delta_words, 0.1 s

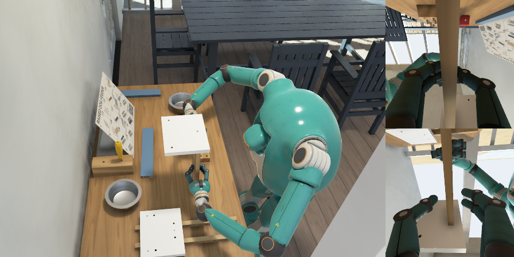R 46 1048 1049, 10 0 -99, 99 -1 10, 45, tips 0 -32 145, 12 30 146, -12 31 146. L 56 1140 961, -14 -1 99, -99 -5 -14, 11, tips 0 14 145, 12 -15 146, -12 -14 146. Base. Camera 1283, 2 68 73, 100 -4 0

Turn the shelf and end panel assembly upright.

R right 2 down 1 near 27 ccw 1 open 1t500500500i500500500m500500500 L up 1 tipaway 0 close 11t500465477i500532483m500525488 B500500500
